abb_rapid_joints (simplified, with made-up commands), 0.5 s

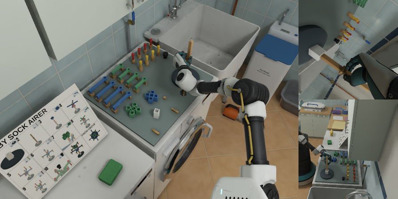R joints -41 130 81 18 -50 48, 601 -667 1029, 0 -99 -13, 99 2 -11, 10, tips 15 34 124, 23 60 125, 6 58 125, -10 43 56, -22 42 51. Torso joints 232. Base. Camera 161 206 1901, 38 -48 -79, -78 -62 0
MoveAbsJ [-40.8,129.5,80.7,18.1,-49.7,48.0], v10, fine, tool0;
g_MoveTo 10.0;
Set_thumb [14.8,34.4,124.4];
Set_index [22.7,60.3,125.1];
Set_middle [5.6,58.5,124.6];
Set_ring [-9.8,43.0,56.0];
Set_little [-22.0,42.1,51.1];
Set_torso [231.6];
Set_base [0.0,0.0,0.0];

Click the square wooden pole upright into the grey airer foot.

MoveAbsJ [-43.5,129.8,79.4,17.2,-49.1,50.7], v30, fine, tool0;
g_MoveTo 0.0;
Set_thumb [18.5,66.1,110.4];
Set_index [20.7,44.4,118.9];
Set_middle [5.0,43.5,117.3];
Set_ring [-10.2,42.6,55.9];
Set_little [-22.0,41.8,50.5];
Set_base [0.0,-0.1,0.0];
